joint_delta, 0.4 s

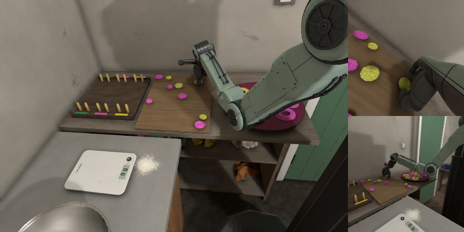R joints 57 26 85 -15 -76 23, 416 -572 20, 0 0 -100, 16 -99 0, 21, tips 23 28 129, 23 84 130, 8 53 81, -13 49 72. Torso joints 663. Base. Camera 251 389 642, 24 -72 -66, -97 -25 -8

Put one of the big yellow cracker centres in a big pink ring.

R517480596513431466485t501504499i500495499m501501496r500501497 B500500500
